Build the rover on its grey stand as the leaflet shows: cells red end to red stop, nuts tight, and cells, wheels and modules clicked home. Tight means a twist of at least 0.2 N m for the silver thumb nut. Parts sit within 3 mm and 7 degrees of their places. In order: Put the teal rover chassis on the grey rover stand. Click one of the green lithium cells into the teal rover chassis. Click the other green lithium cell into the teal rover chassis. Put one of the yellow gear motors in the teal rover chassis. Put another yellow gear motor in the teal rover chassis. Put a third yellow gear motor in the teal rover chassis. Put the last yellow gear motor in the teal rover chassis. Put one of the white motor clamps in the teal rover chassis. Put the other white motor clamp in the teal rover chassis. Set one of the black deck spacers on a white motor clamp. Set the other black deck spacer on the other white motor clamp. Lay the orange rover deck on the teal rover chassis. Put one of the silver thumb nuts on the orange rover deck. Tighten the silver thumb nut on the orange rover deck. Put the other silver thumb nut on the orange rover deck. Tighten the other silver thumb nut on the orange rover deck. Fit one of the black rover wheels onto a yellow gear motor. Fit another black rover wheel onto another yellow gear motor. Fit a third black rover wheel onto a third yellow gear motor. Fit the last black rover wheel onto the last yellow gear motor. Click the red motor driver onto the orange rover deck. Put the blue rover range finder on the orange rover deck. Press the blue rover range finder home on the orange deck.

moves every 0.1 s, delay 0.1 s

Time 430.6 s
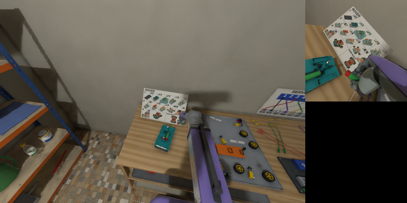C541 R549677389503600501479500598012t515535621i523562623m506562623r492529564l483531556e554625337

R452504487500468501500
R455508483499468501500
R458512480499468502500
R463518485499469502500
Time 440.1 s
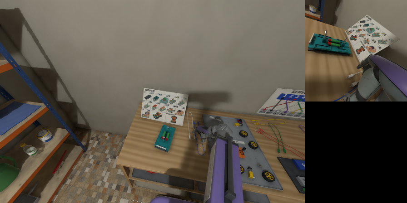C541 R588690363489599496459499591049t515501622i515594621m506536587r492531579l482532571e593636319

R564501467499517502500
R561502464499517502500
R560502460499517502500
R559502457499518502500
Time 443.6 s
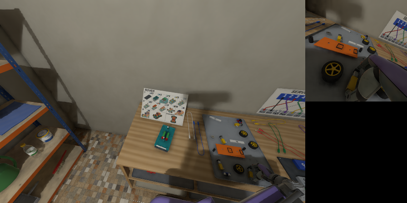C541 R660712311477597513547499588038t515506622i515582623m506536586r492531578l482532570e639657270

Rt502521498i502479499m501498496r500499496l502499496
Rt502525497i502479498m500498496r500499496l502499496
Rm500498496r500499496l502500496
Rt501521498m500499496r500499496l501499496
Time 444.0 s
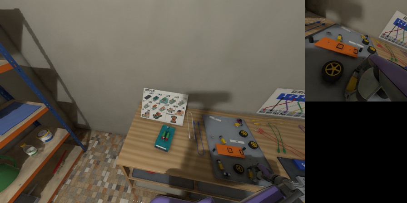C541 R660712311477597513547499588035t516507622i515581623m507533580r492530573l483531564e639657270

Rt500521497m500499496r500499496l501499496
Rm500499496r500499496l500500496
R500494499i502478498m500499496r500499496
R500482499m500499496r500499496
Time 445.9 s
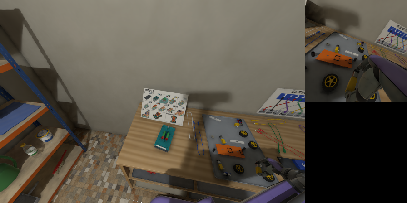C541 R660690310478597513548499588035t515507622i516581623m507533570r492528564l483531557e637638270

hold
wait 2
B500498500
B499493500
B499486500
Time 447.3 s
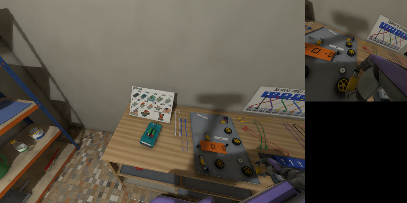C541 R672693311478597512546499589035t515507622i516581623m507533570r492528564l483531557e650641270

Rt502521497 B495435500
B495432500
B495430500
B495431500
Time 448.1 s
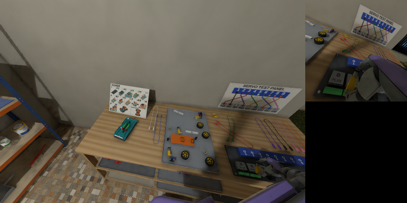C541 R672691314477597512545499589035t516507622i516581623m507533570r492528564l483531557e651639274

B495441501
B495444499
B496450500
B496456500
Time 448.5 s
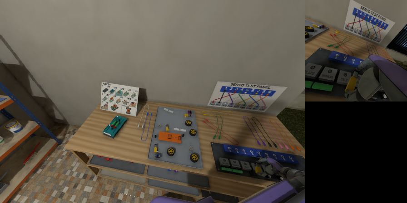C541 R674694315477597512545499589035t516507622i516581623m507533570r492528564l483531557e652642275

B496464500
B497470500
B498477500
B499484500
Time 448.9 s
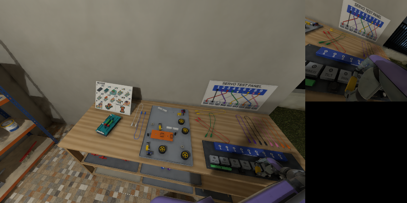C540 R668696319477597512546499589035t516507622i516581623m507533570r492528564l483531557e646644279

B500492500
hold
hold
hold
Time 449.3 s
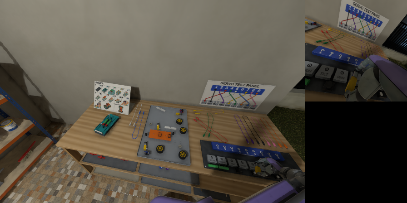C540 R668689317477597512545499589035t516507622i516581623m507533570r492528564l483531557e647638277

hold
R495489502
R488479506
R476477518
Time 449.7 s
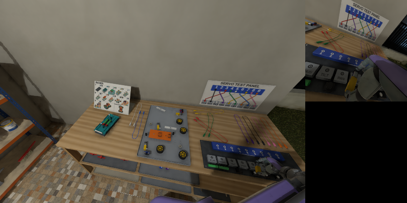C540 R667686318478597512545499589035t516507622i516581623m507533570r492528564l483531557e645635278

R468482533500499500500
R464490549
R466496558501499500500
R464500562
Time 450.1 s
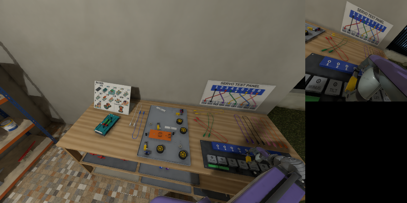C540 R654681336478597512544500590035t516507622i516581623m507533570r492528564l483531557e634631291

R462501560
R458501557
R455502555
R452502552501499500500
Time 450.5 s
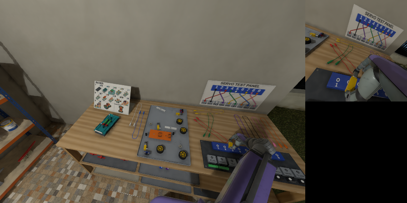C541 R637682359478597512544499590035t516507622i516581623m507533570r492528564l483531557e621631310

R448502550
R445501546
R443501543
R441501539
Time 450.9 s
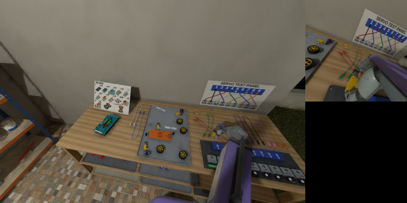C541 R616682378478597511543499590035t516507622i516581623m507533570r492528564l483531557e604632325

R438502536
R437502532
R436502528501499501500
R433501524
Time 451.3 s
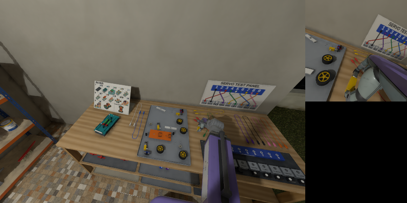C541 R590683391478597512543499590035t516507622i516581623m507533570r492528564l483531557e584633335

R433501520
R431501516t500521497
R430502512
R429502507501499501500
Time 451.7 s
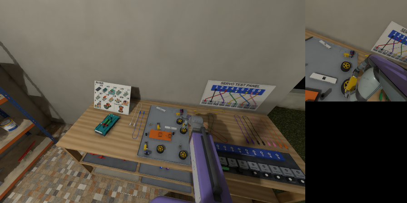C541 R562684398478597512543499590035t516507622i516581623m507533570r492528564l483531557e562633341

R430501503
R431501499
R431501496
R431501491
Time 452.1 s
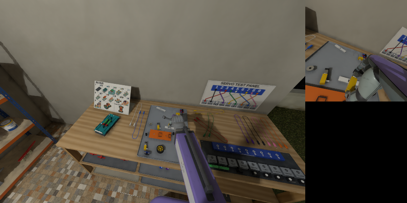C541 R534685398478597513542498590035t515507622i516581623m507533570r492528564l483531557e539634341

R431501487
R432502482500499500500
R433502479
R436502474500499501500
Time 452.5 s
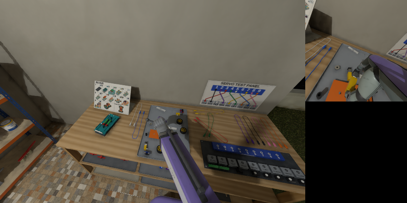C541 R505686392478597513542497591035t515507622i516581623m507533570r492528564l483531557e517635335

R437503471
R438503471500498501500
R439503475
R438503492
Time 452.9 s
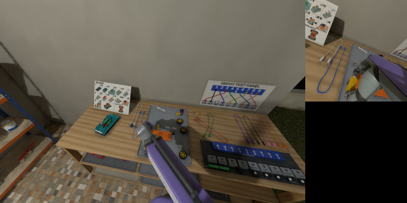C541 R479691382478597513541497591035t515507622i516581623m507533570r492528564l483531557e496641328

R436502510500499501500
R433502521
R433502522
R433502522500499501500
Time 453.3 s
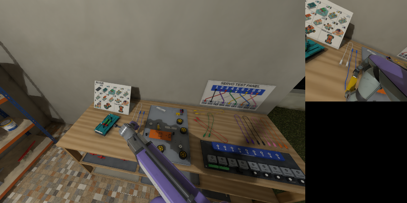C541 R452693388478597513541497591035t515507622i516581623m507533570r492528564l483531557e472642336

R434502522
R435503522
R436504522
R437507521501499500500
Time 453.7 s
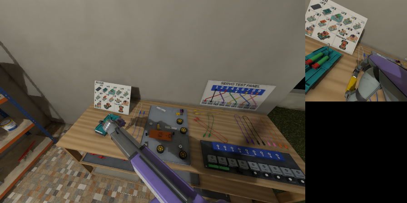C541 R425694397477597513540497592035t515507622i516581623m507533570r492528564l483531557e447644346

R442510520
R453514517500499501500
R466517512500499501500
R481517507
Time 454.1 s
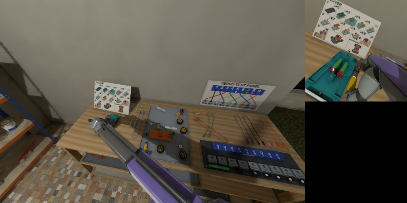C541 R405700403478597513539497592035t515507622i516581623m507533570r492528564l483531557e428650353

R494515503
R500509501
hold
hold
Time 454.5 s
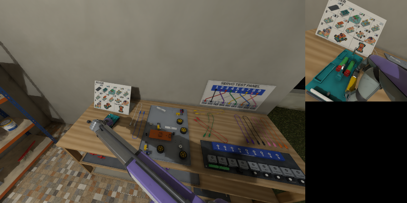C541 R403705404477596513539496592035t515507622i516581623m507533570r492528564l483531557e426654354

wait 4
R502498500
hold
R502498500
hold
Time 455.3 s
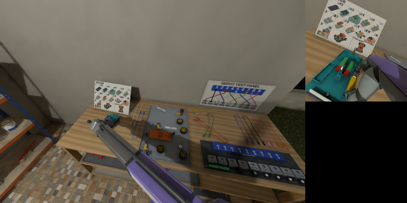C541 R403705404477596513539496592035t515507622i516581623m507533570r492528564l483531557e426653354

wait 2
R501498498
R501498496500500501500
R500499494499500501500
R500501495499500501500
R501503497
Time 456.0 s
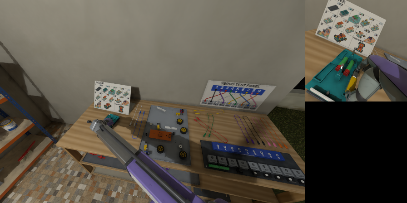C541 R403705403476596513539497592035t515507622i516581623m507533570r492528564l483531557e427653353

R501503499
R501503500
R501502500
R501502499
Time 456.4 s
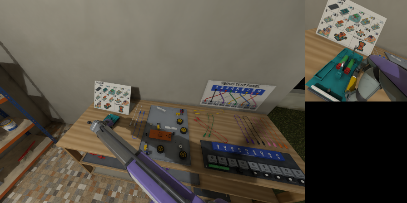C541 R403706403476596512539498592035t515507622i516581623m507533570r492528564l483531557e427655353

R501501499
R501501499
R501502500
R501502500
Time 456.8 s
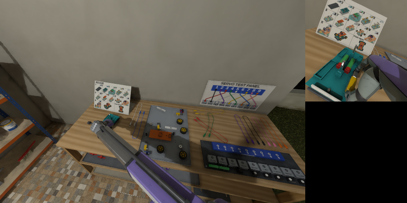C541 R403707403476596512539498592035t516507623i516581623m507533570r492528564l483531557e427656353

R501501500
R501501499
hold
hold
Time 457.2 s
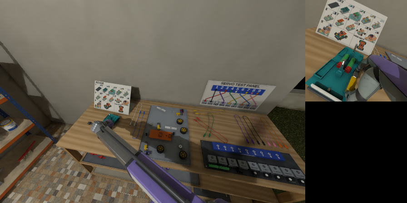C541 R403708403476596512539498592035t516507623i516581623m507533570r492528564l483531557e427656353

R501500500t501518498i501481498
Rt500507500i500492500r500500499
R501499500t500499500i500501500r500500501
Rr499500500
Rr500500499
Rt500499500i501500500r500500499
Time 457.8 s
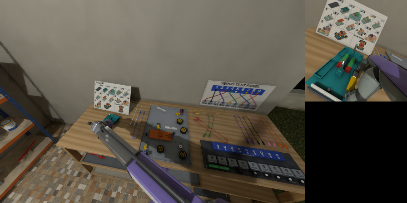C541 R403708403476596512539498592038t516505623i516584623m507533570r492528565l483531557e427656353

Rt500498500i500502500
Rt500495499i500507499m500500504r500500503l500500502
Rt499495500i499508499m500501510l500499505
Rt499498500m500502511r499502509l500500509
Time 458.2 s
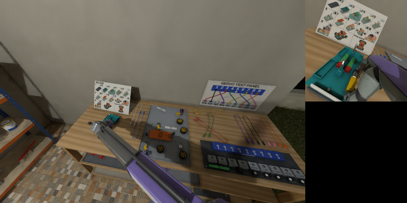C541 R403708403476596512539498592046t516501622i516590622m507533575r492528567l483531559e427656353

Rt499501500m500503510l500500505
Rm500502507r499501505l500501503
R500498499i500501500r500501503l500501502
R500489499m499501503r500501503l500501506
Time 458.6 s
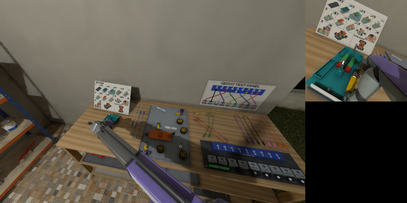C541 R403708403476596512539498592047t515501622i515592622m507535585r491530575l482531565e427656353

R501476499r500501503l500501506
R507462501499494497500m500501501l500501503
R515453505497486492500l500501502
R533461511496480488500
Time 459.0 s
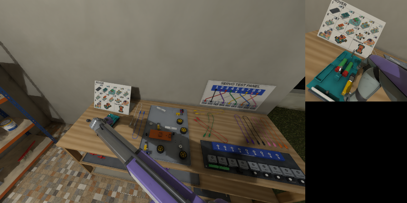C541 R406695403480598509530498595048t515502622i515593622m506536587r491531578l482532570e430644355

R551477516497478487500
R563490519498478487500
R566497519499479487500
R565500519500480488500
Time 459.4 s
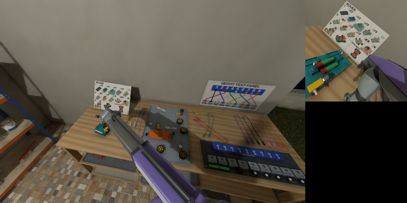C541 R429689410497600502500498600048t515502622i515593622m506537587r491531579l482532570e451637362

R565501518500480488500
R566501518501480487500
R565501518503480488500
R566502518504480488500
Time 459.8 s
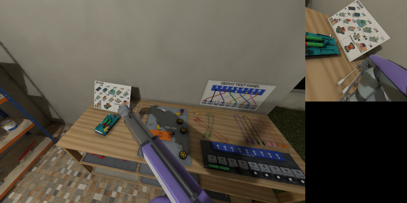C541 R455690418513599505472499596048t515502622i515593622m506537587r491531579l482532570e474638369

R565502517504481488500
R565502517505481489500
R566502517506480489500
R566502517507480489500
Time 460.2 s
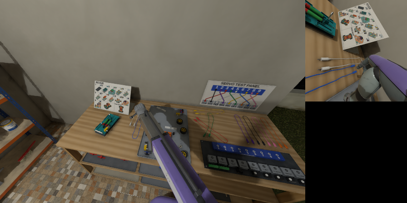C541 R482691426525595517446499584048t515502622i515593622m506537587r491531579l482532570e498640373

R566502516507480490500
R566502516508480491500
R568502516508480491500
R568502516509480491500
